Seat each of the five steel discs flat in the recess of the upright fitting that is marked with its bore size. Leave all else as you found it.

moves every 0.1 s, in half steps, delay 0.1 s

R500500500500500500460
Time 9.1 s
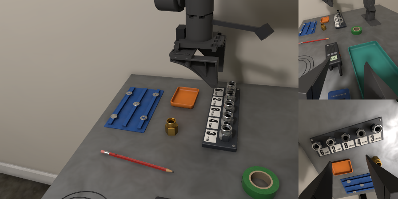C535 R535580383499600500469500405075 L504579276542537583580529447075

R492500506501506502460
R479500512504514502468
R458502524509526506500
R436504537513538508500
R421508547516550513500
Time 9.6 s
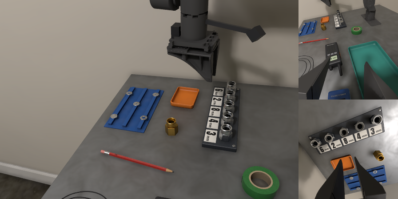C535 R528580387497600505456503410028 L504579276542537583580529447075

R417512553517556515500
R420516553517560515500
R423520554519560514500
R423528554519562514500
R424536552519560514500
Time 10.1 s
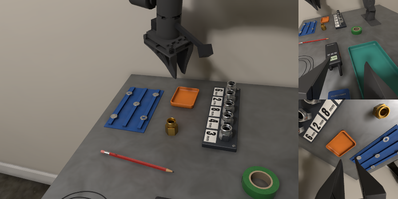C535 R510585399492597522420507441028 L504579276542537583580529447075

R433544547519560514500
R446552538519558514500
R461554527516552513500
R475552517514542510500
R487544509510530508500
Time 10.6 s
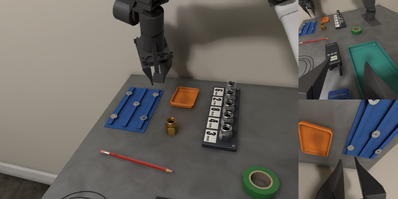C535 R499596407495592538402503480028 L504579276542537583580529447075

R493534505505518504500
R495522503
hold
hold
hold
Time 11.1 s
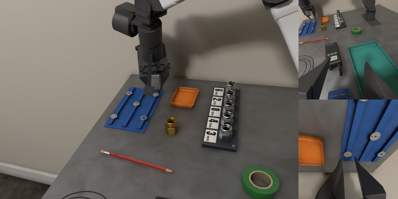C535 R498600407496592540401501488028 L504579276542537583580529447075

R499510503
R499518506
R498520504
R499518503
hold
hold
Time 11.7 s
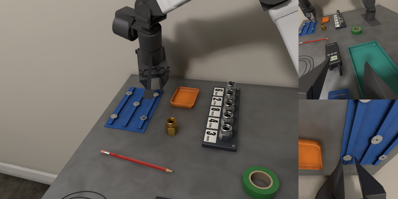C535 R498603408496592540401501488028 L504579276542537583580529447075

hold
R500504500503500501497
R500504500503500501496
R499500503500502500497
hold
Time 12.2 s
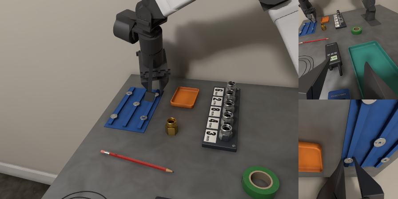C535 R498604408497591540401502488022 L504579276542537583580529447075

R498498501501500502497
hold
R500500500500500500497
R498498501
R498498501500500500497
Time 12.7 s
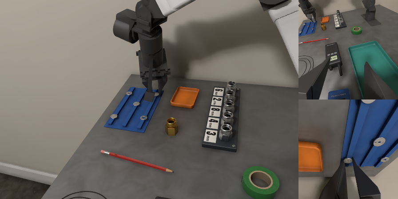C535 R498604408496591541401501488017 L504579276542537583580529447075

hold
hold
R504480495500498500500
R510460483500494500500
R524440461500486500500
R540434438500476500500
